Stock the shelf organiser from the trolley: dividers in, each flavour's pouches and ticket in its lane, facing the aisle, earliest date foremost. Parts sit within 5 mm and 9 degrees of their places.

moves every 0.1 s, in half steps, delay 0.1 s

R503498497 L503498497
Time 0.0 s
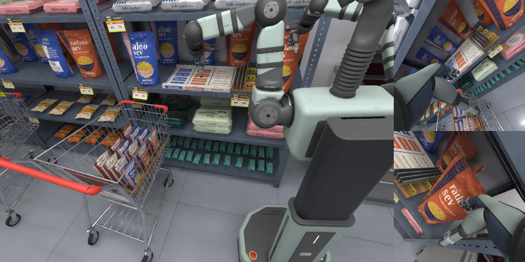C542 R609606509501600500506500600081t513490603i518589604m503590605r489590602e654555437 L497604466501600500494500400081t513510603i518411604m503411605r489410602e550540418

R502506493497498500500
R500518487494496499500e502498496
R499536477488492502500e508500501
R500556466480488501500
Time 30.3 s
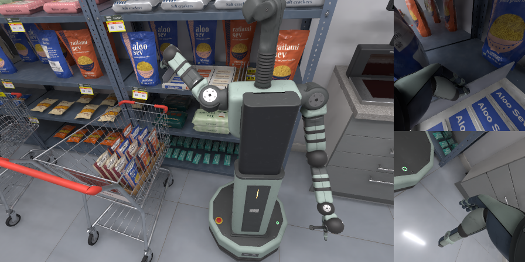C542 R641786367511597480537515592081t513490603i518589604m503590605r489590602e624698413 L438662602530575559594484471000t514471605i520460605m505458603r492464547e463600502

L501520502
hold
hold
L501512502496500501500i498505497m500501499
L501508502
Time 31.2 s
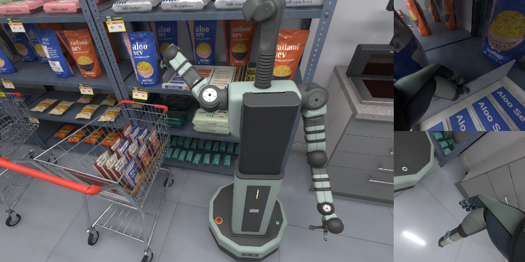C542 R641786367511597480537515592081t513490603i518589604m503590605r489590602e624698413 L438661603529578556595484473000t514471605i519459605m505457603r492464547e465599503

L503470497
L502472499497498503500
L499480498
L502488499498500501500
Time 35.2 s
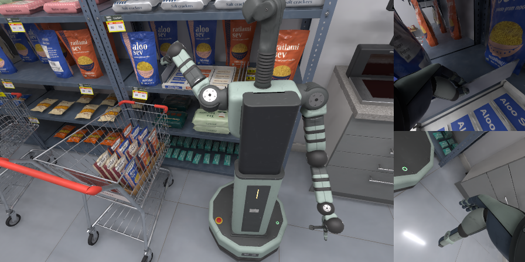C542 R641786367511597480537515592081t513490603i518589604m503590605r489590602e624698413 L437658603517580558597497476000t513470605i519459605m506457604r492464547e469597505

hold
L504498505491496502500
L505500509485492504500
L506504508490494503500
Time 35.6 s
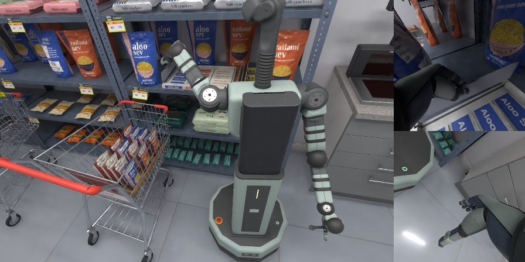C542 R641786367511597480537515592081t513490603i518589604m503590605r489590602e624698413 L437658604514583553598497479000t513470605i519459605m505457604r492464547e474599508

L503508500
L498508491
L497504490
L499506493500500500500
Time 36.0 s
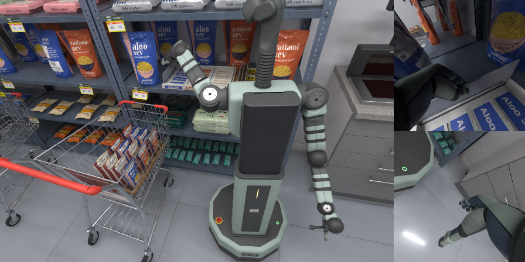C542 R641786367511597480537515592081t513490603i518589604m503590605r489590602e624698413 L437660604513584552598497480000t513470605i519459605m505457604r492464547e474600509

L502510496496500501500
L500516497
L500516500496500501500
L502520499
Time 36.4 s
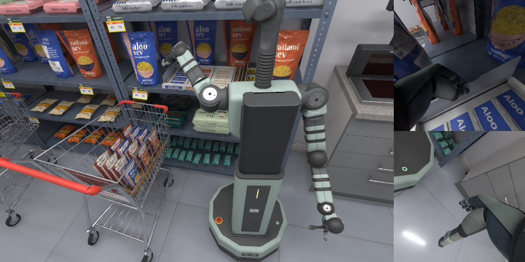C542 R641786367511597480537515592081t513490603i518589604m503590605r489590602e624698413 L437662604513585551598497480000t514470605i519459605m505457604r492464547e475601510

L503526500
L501522502
hold
L498518501
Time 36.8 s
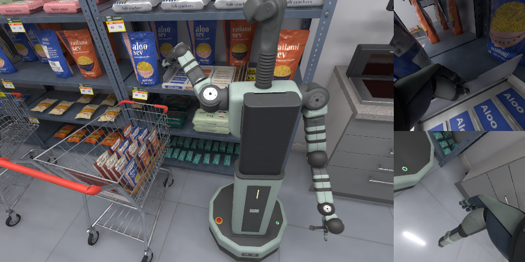C542 R641786367511597480537515592081t513490603i518589604m503590605r489590602e624698413 L438663604513585550598497480000t514471605i518460604m505458603r492464546e475603511

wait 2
L498514501496498501500
L500510503494498499500
L500500503493498501500t499489497i499505498
L501490504490498500500
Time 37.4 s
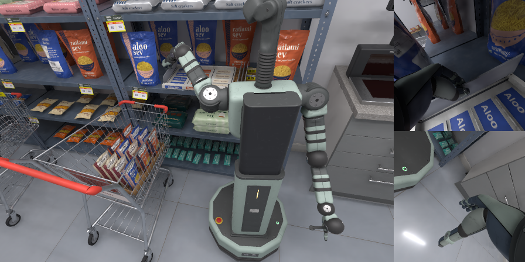C542 R641786367511597480537515592081t513490603i518589604m503590605r489590602e624698413 L438663604512587548598497482000t513471605i518459604m505457603r492464547e477603512

L504480505490496500500
L505472503490496500500
L504468499490496500500
L503472497490496500500
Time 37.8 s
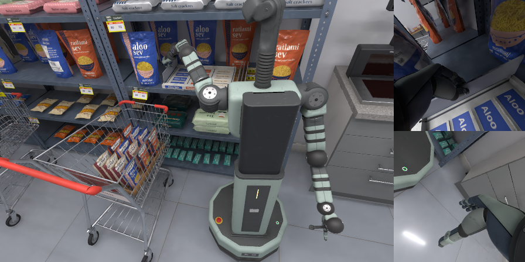C542 R641786367511597480537515592081t513490603i518589604m503590605r489590602e624698413 L438659605510591541599496485000t513470605i519459605m505457604r492464547e483607516

L504478499493498501500
L503488500
L502492499
hold
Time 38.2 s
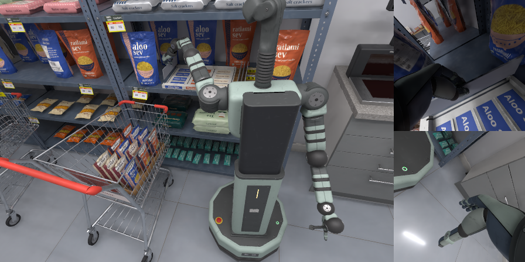C542 R641786367511597480537515592081t513490603i518589604m503590605r489590602e624698413 L438656605510592538599495486000t513470605i519459605m505457604r492464547e486610518

hold
L500498497
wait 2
L500498497
hold
L500500497
hold
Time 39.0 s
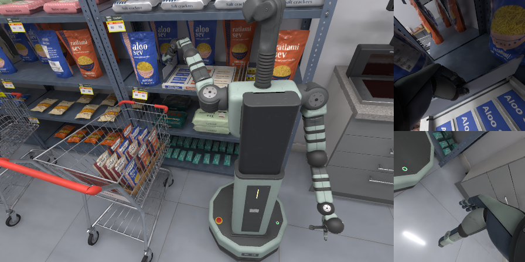C542 R641786367511597480537515592081t513490603i518589604m503590605r489590602e624698413 L438656605510592538599495486000t513470605i519459605m505457604r492464547e486610518

L500498497
hold
hold
L499498496502500499500
L498498494503500497500t501490496
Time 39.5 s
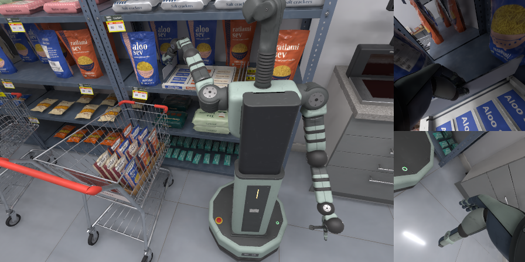C542 R641786367511597480537515592081t513490603i518589604m503590605r489590602e624698413 L438656605510592538599495486000t513470605i519459605m505457604r492464547e485609517

L495498491506500498500
L497500490507502496500
L498498491509502495500
L495498491509502495500
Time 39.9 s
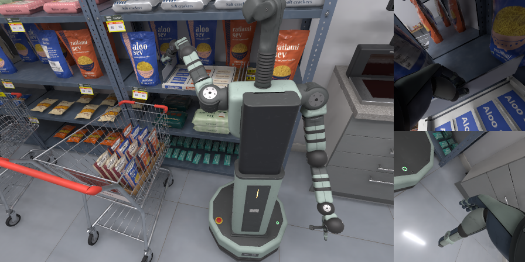C542 R641786367511597480537515592081t513490603i518589604m503590605r489590602e624698413 L437656604513589543599493484000t513471604i519459605m505457604r492464547e481604514

L495500491507502496500
L499500493506502498500
L501498494506502498500
hold
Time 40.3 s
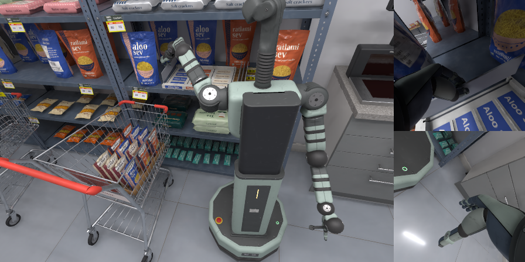C542 R641786367511597480537515592081t513490603i518589604m503590605r489590602e624698413 L437657603516587547598492483000t513471604i519459605m505457604r492464547e476601510

hold
hold
hold
hold
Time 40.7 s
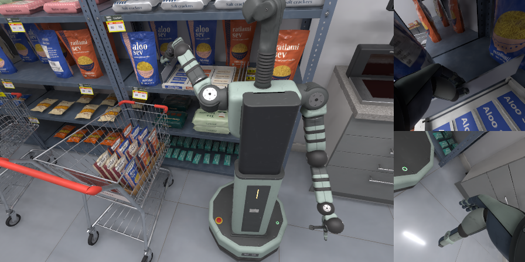C542 R641786367511597480537515592081t513490603i518589604m503590605r489590602e624698413 L437657603516587547598492482000t513471604i519459605m505457604r492464547e476601510

hold
L502498496
L503500497498500501500
L504500499496498501500
L506500501496498501500
L506500501496498501500
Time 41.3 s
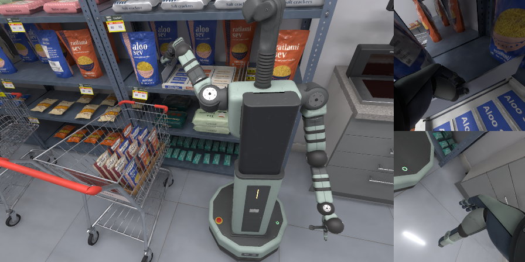C542 R641786367511597480537515592081t513490603i518589604m503590605r489590602e624698413 L437657603515588545598492484000t513471604i519459605m505457604r492464547e478602512

L504500499
L504500499497500500500
L502500499497500500500
L502498499498498501500
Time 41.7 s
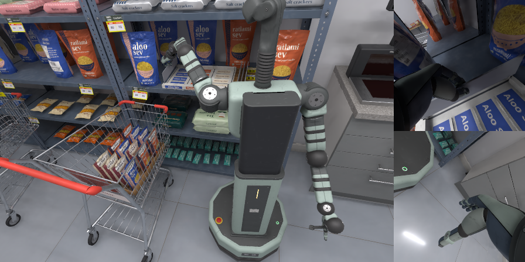C542 R641786367511597480537515592081t513490603i518589604m503590605r489590602e624698413 L438658603515589543598492484000t513471604i519459605m505457604r492464547e479603513

hold
hold
hold
L500500497
L500502497
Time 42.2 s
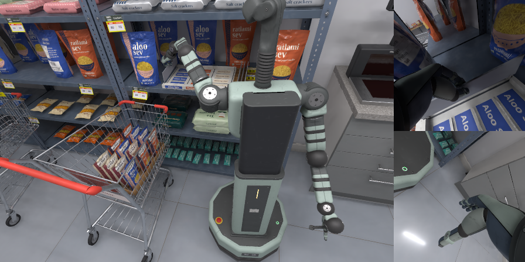C542 R641786367511597480537515592081t513490603i518589604m503590605r489590602e624698413 L438658603514589543599492485000t513471604i519459605m505457604r492464547e480604513

L500504497
L500504497
L499506496
L501506494
